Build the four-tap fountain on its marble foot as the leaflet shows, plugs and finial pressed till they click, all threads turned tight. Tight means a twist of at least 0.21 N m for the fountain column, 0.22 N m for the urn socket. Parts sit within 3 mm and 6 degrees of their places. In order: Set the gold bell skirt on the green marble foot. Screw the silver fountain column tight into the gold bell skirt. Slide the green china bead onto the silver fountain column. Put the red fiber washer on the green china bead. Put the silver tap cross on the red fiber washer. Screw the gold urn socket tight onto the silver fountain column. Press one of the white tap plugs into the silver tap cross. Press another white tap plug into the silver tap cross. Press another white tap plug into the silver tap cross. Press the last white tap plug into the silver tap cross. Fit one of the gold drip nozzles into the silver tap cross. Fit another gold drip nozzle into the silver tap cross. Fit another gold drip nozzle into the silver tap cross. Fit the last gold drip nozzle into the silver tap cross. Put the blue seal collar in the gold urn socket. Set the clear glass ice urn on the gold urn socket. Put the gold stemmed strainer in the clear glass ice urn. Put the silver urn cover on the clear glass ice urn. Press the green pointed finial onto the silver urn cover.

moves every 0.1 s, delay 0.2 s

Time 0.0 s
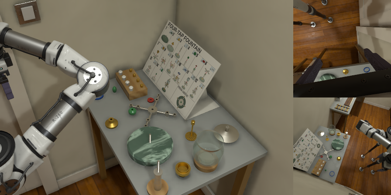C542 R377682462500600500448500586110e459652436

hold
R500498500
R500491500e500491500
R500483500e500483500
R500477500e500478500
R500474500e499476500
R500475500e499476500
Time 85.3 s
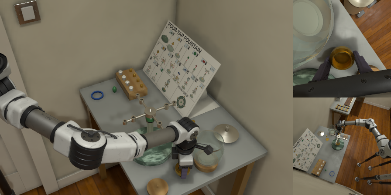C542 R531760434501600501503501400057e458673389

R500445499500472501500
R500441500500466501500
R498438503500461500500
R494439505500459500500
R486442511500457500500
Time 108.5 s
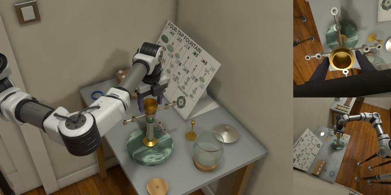C542 R501707465500600500579500561067e456655386

R500500500499443500500
R501500500499443500500
R500500500500443501500e502508502
R500500500500445501496
R500500500500462500500
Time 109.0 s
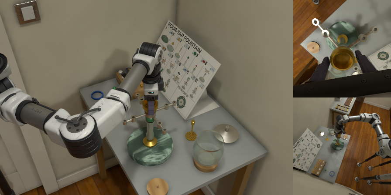C542 R501707465500600500485500599067e457657386

hold
R500500500500497500500
R500500500500500500496
R500500500500500500496
R500500500500500500496
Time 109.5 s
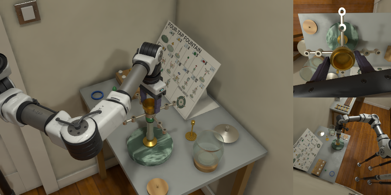C542 R501707465500600500435500576063e457659386

R500500500500500500496
R501500499500500500496
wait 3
R501500499500524500500
R501500499500548500500
R501500499500557500500
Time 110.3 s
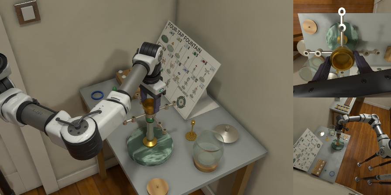C542 R501707465500600500435500576057e457659386

R501500499500558500500
R501500499500558500500
R501500499500558500500
R501500499500558500500
R501500499500558500500
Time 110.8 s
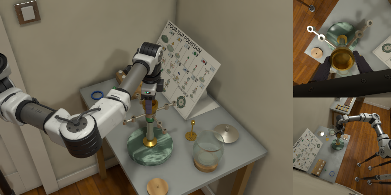C542 R500707465500600500526500597057e457657386

R501500499500558500500e500496501
R501500499499558500500
R501500499499558500500
R501500499500558500500
R501500499500558499500
